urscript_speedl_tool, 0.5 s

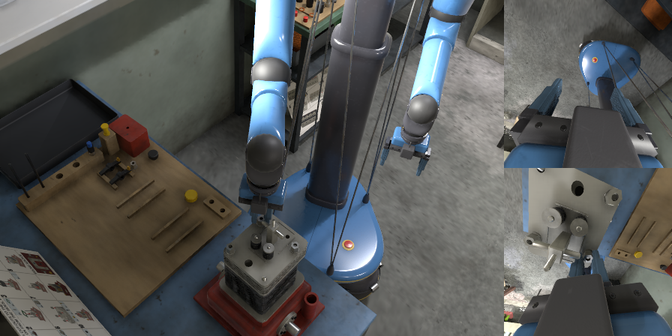R 41 975 645, 0 100 1, -98 0 22, 18. L 454 1148 945, 0 100 0, -94 0 35, 94. Base. Camera 2040, 2 78 63, 100 -2 0

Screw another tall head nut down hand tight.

speedl(in_tool([-0.004, 0.009, -0.036, 0.01, 0.10, -0.01]), a=5) # right
rq_move(165) # right
speedl(in_tool([0.000, 0.000, 0.000, 0.00, 0.00, 0.00]), a=5) # left
rq_move(0) # left
set_base([0.000, 0.000, 0.000])
